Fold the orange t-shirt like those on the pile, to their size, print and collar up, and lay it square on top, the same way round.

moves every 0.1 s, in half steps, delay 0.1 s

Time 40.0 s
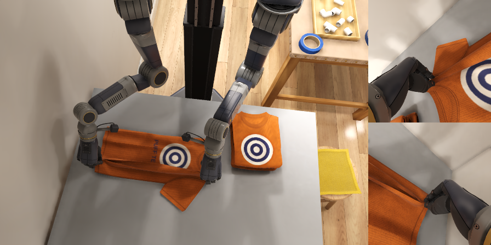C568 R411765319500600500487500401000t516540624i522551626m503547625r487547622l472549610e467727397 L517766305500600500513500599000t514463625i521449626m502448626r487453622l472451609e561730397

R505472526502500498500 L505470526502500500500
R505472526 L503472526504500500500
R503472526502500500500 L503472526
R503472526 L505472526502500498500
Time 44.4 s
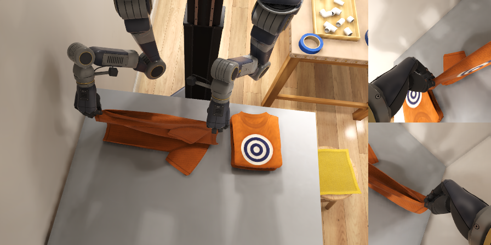C568 R415732356501600509487509401000t516540624i522552626m503547625r487547622l472549610e464729405 L521732342501600509513491599000t515463625i522450626m505448627r487453622l472451609e567729404

R499500482 L499500482
R499500480 L499500478
R497500476 L499500476502500500500
R497502476502500500500 L499504476
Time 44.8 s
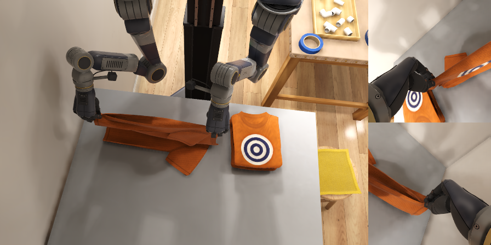C568 R415733351501600509487509401000t516540624i522552626m503547625r487547622l472549610e465728400 L521732337501600509513491599000t515463625i522450626m505448627r487453622l472451609e564730400

R497506476504500500500 L497506476504500500500
R497508474506500500500 L497508476
R499508476506500500500 L499508474504500498500
R499510478504500500500 L499512476506500498500
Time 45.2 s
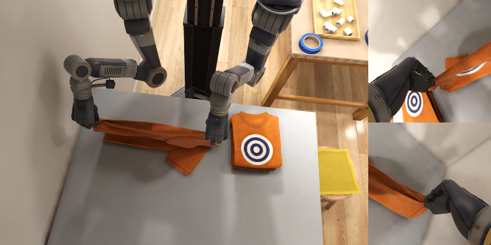C568 R414734345501599513487513402000t516540624i522552626m503547625r487547622l472549610e465727394 L520734331501599512513488598000t515463625i522449626m505448627r487453622l472451609e561730396

R497512478504500498500 L497512478506500500500
R497514478506500498500 L497514480506500500500
R499516480506500500500 L499516480506500500500
R499516480506500500500 L499518480504500500500
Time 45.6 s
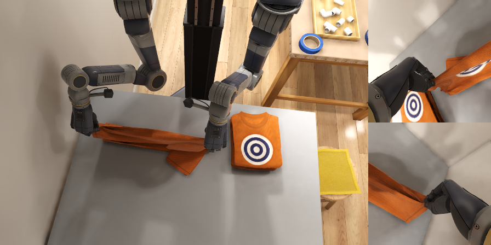C568 R413737340502599517487517402000t516540624i522552626m503547625r487547622l472549610e465726390 L519737326502598517513482598000t515463625i522449626m505448627r487453622l472451609e559729392

R499516480504500500500 L499516480504500500500
R499516480504500500500 L499516480504500498500
R499518482504500500500 L499518480504500498500
R499518482504500500500 L499518482504500500500
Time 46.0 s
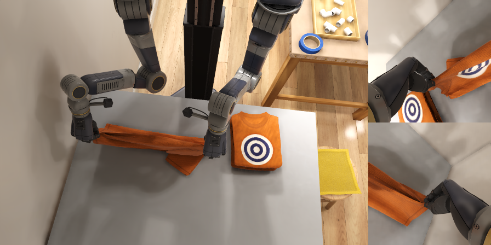C568 R413742336502598521488521403000t516540624i522552626m503547625r487547622l472549610e465725388 L519741321503598521513479597000t515463625i522449626m505448627r487453622l472451609e557729389

R499518482504500500500 L499518482504500500500
R499516482504500500500 L499518482504500500500
R499516482504500500500e503490480 L499518482504500500500
R497518482504500500500 L499518482506500498500
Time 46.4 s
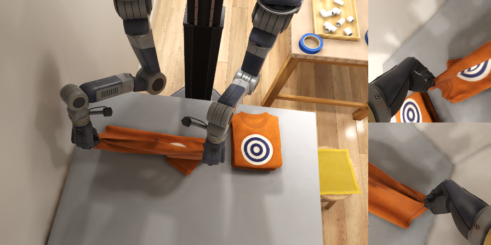C568 R412746331503597524488525404000t516540624i522552626m503547625r487547622l472549610e465724385 L518746317503597524513475596000t515463625i522449626m505448627r487453622l472451609e556728387

R499520482506500498500 L499518482506500498500
R499520482506500498500 L499520484506500500500
R499520482506500500500 L499520484506500500500
R499518484504500500500 L499520484504500500500
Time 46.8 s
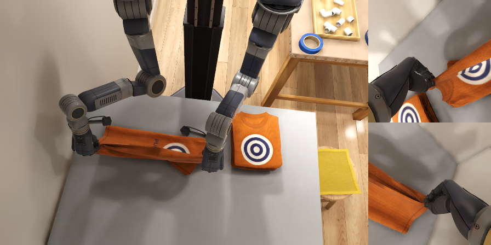C568 R412751327504596529488529405000t516540624i522552626m503547625r487547622l472549610e465722381 L518750313503595530513470595000t515463625i522449626m505448627r487453622l472451609e554727383

R499518486504500500500 L499520484504500500500
R499520486504500500500 L499520484504500498500
R499520484504500500500 L499520484504500498500
R499520484504500500500 L501520486504500500500
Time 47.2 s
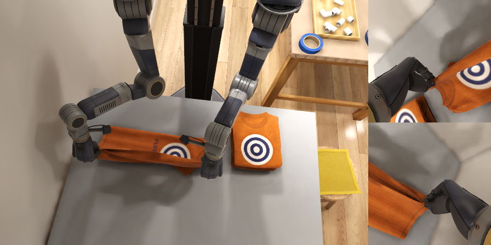C568 R411755323504594533488533406000t516540624i522552626m503547625r487547622l472549610e464721379 L517755309504594533513467593000t515463625i522450626m505448627r487453622l472451609e553726380

R499520486504500500500 L501520484
R499520484504500500500 L499522484504500500500
R501520484504500500500 L499522486
R501522486504500500500 L499520486504500500500
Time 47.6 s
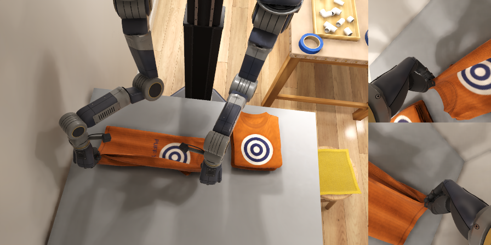C568 R411760319504593536488536408000t516540624i522552626m503547625r487547622l472549610e463719376 L517760305504593536513464592000t515463625i522450626m505448627r487453622l472451609e552725377

R499522486504500498500 L499520486506500498500
R499520486504500500500 L499520486504500498500
R499520486504500500500 L499522486504500500500
R499522488504500500500 L501522488504500500500
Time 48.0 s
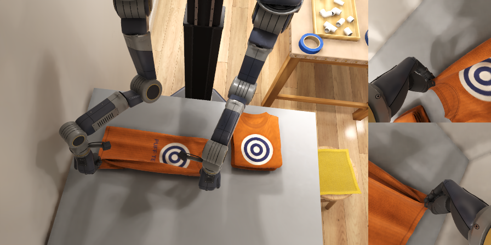C568 R410765316505592539488540409000t516540624i522552626m503547625r487547622l472549610e461718373 L516765302505592540512460591000t515463625i522450626m505448627r487453622l472451609e551724373

R501520488 L501520488
R500518490 L500518490502498500500
R500514494502500500500 L500516492
R500510494 L500512494500500500500
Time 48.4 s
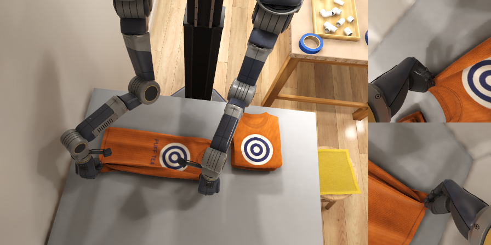C568 R410770313505591541488542410000t516540624i522552626m503547625r487547622l472549610e460717371 L516770299505591542512458590000t515463625i522450626m505448627r487453622l472451609e550723371

R500508496 L500508498
R500506498 L500504498
L502502500
hold
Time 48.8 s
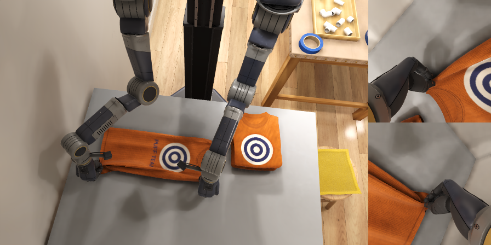C568 R410772312505591542488542410000t516540624i522552626m504547625r487547622l472549610e459716371 L516772298505591542512458590000t515463625i522449626m505448627r487453622l472451609e550722371

L502500502
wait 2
R502496504 L500498504
R502494506 L502494506502500500500
R502490508502500500500 L502490510
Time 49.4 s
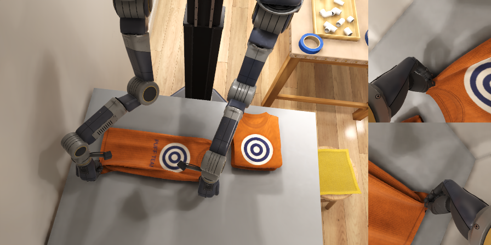C568 R410771313505591542488542410000t516540624i522552626m503547625r487547622l472549610e460716371 L516771298505591542512457590000t515463625i522449626m505448627r487453622l472451609e550722371

R501486512 L503484512502500500500
R503480516502500498500 L503480516
R503476522504500498500 L503476520504500500500
R505472524506500500500 L503474524506500498500
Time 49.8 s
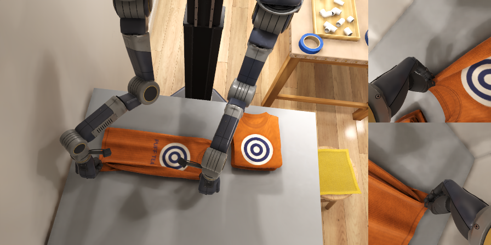C568 R410768316506590544489544411000t516540624i522552626m503547625r487547622l472549610e460717372 L516767302505590544512456589000t515463625i522449626m505448627r487453622l472451609e550723372

R505472526506500500500 L505472524506500498500
R505472526506500498500 L505472526506500500500
R505472526506500498500 L505472526506500500500
R505472526508500498500 L505472526508500498500
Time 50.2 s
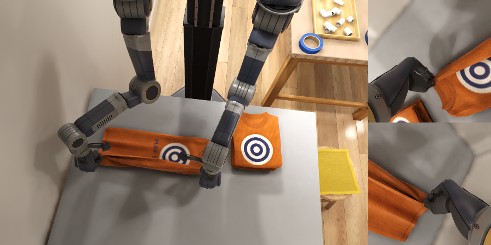C568 R411761321506588547489548413000t516540624i522552626m503547625r487547622l472549610e461718373 L517761307505588548511452587000t515463625i522450626m505448627r487453622l472451609e550724373

R505472528508500498500e506496494 L505472528508500498500
R503472528506500500500 L503474528508500498500
R505476528508500500500 L505478528508502498500
R505482528508498498500 L505482528506502500500
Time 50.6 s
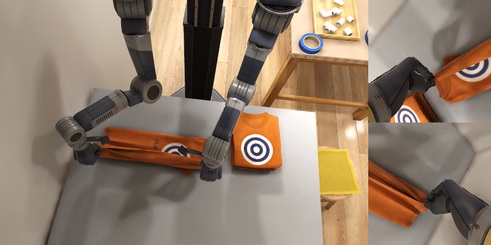C568 R412756328506585552489553416000t516540624i522552626m503547625r487547622l472549610e462718373 L518756313507585553511447584000t515463625i522450626m505448627r487453622l472451609e550724374

R505484528506500498500 L505486528506500500500
R503488526506500498500 L503488524506500498500
R503492520506500498500 L503492520506500498500
R501496514504500500500 L503496514
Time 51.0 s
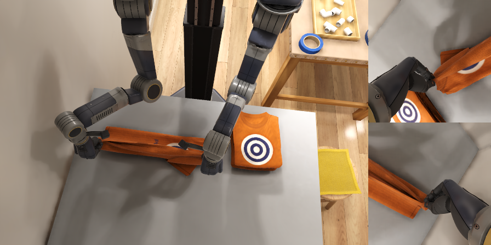C568 R412753333507582556490557418000t516540624i522552626m503547625r487547622l472549610e462718374 L518753319507583556511444582000t515463625i522450626m505448627r487453622l472451609e551724375

R502498508 L504498510504500500500
hold
hold
R502498502
hold
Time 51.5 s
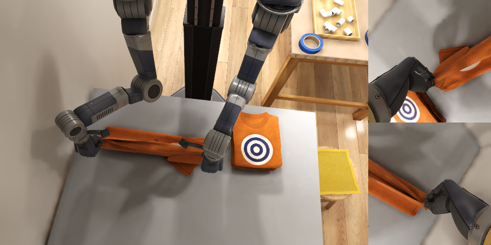C568 R413753334507582557490557419000t516540624i522552626m503547625r487547622l472549610e462719375 L519753320507582557511442581000t515463625i522450626m505448627r487453622l472451609e551724375

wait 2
R500500502 L500500502
R500502502 L500502502
R502506502 L502506502
R502510502 L502510502
R502512502 L502512500
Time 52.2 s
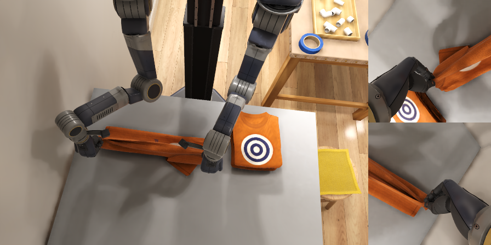C568 R413754334507582557490557419000t516540624i522552626m503547625r487547622l472549610e462719375 L518754320508582557511442581000t515463625i522450626m505448627r487453622l472451609e551725376

R500514500 L502514500
R500518498 L500518500
R500520498 L500520498
R500520494 L500520494
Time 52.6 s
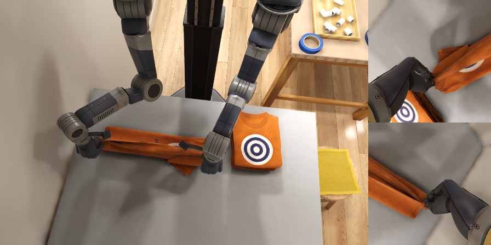C568 R412758333507582557490557419000t516540624i522552626m503547625r487547622l472549610e462720376 L518758319507581557511442581000t515463625i522450626m505448627r487453622l472451609e551725377

R501518488 L501520488
R499518484 L499518484
R499516484 L499516482
R499514482 L499514482
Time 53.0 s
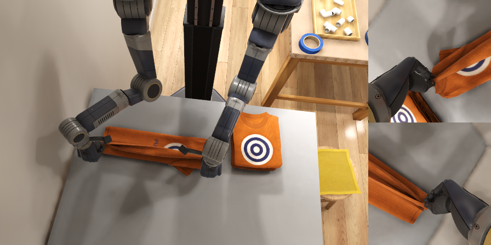C568 R412763330507582557490557419000t516540624i522552626m503547625r487547622l472549610e461719375 L518762316508581558511442581000t515463625i522450626m505448627r487453622l472451609e551724375

R499512482 L499514482498500500500
R497512482 L499512482
R499512480 L499512482
R499510480496500500500 L499512480496500502500
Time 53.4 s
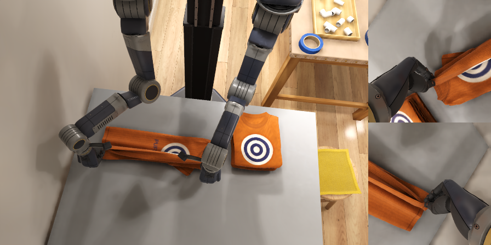C568 R411766326507582557490557419000t516540624i522552626m503547625r487547622l472549610e460717372 L517766312508582557511442581000t515463625i522450626m505448627r487453622l472451609e550723372

R499510482 L499510480
R499510480496500502500 L499510480496498500500
R499508480494500502500 L499510480494498500500
R499508480494500502500 L497508480494500502500
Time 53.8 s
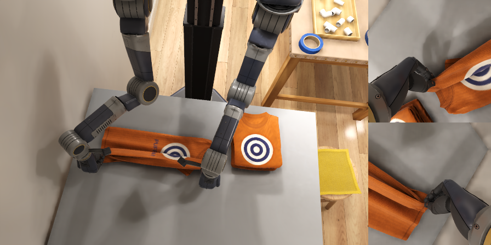C568 R411769321507584555490555417000t516540624i522552626m503547625r487547622l472549610e459716371 L517768306507583555511445583000t515463625i522450626m505448627r487453622l472451609e549722370

R497508480494500502500 L497508480494500502500
R497508480 L499508480
R499506480496500500500 L499506480496500500500
R499504482 L499504482
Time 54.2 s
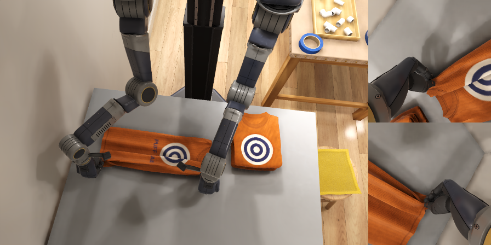C568 R410771316507585552489552415000t516540624i522552626m503547625r487547622l472549610e458714368 L516771302506585552511448584000t515463625i522449626m505448627r487453622l472451609e548721367

R499502486496500502500 L501504486496500502500
R500500490 L500502490
R500500492 L500500494498500500500
R500500494 L500500496
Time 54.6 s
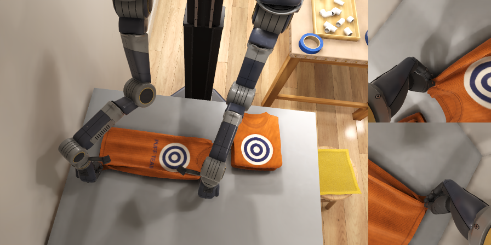C568 R410772312506587550489550414000t516540624i522552626m503547625r487547622l472549610e457714367 L516771298506586550511450586000t515463625i522449626m505448627r487453622l472451609e548720366

L500500496
hold
hold
hold
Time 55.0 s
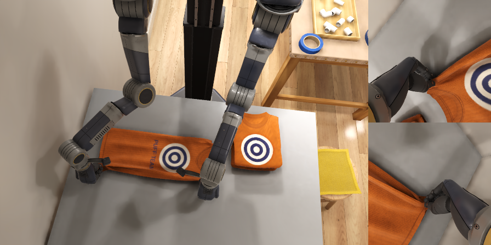C568 R410772311506587550489550414000t516540624i522552626m503547625r487547622l472549610e457713367 L516772297506587550511450586000t515463625i522449626m505448627r487453622l472451609e548719365

hold
R500498500t506543474i495472485 L500498502t507452472i496527485
R500496500t503529485i497484492m501498497r499508501l498507501 L500496500t504466484i498515493m500506495r499493501l498493501
R500492500t500499498i499508500m500517501r499517501l498518502 L500492500t501497497i499491501m499487500r499482502l498482502
R502492498t499478500i500521500m500528501r500525500l500526500 L502492500t501519499i501478500m499476499r500473501l500475501
R502492498498500500500t499471501i499524499r500524500l502524499 L502492498498500500500t501525500i503475499m500480499r501481499l502477499
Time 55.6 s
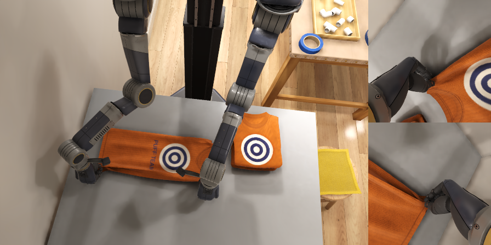C568 R409771311506587550489550414000t516542623i522556626m504557625r486559623l470561611e457713366 L515771297506587550511450586004t515461624i518444626m504441626r486441623l470439611e548719365

R502492500496500500500t499475501i499520499m501517500r501514499 L502492498496500500500t500524500i502479498m500484499r502491498
R500492500496500500500t500490500i499509499m501507500r501507499 L500492500496500502500t500510500i501491499m500493500r501493499l501493498
R500492500496500500500m500503500l501502499 L500492500496500502500t500502500i500498500m500497500
R500490500492500502500 L502492500494500502500
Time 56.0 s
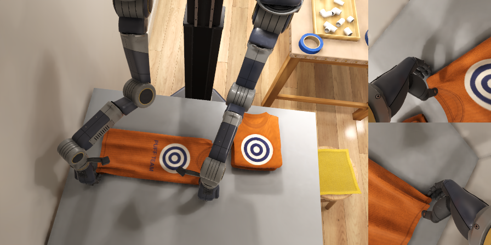C568 R409770310506588548489548413049t515515624i521579625m504578625r487578622l472580610e457713367 L515769296506588548511452587050t515486624i521421625m504422625r488424622l472420609e548720366

R502488502490500502500 L502490500490500502500t500499500i500501500
R504486502490500502500i500499500 L500486502488500501500
R502482502488500501500e514504505 L500482502488500501500
R502478502484500501500 L502478502486500501500
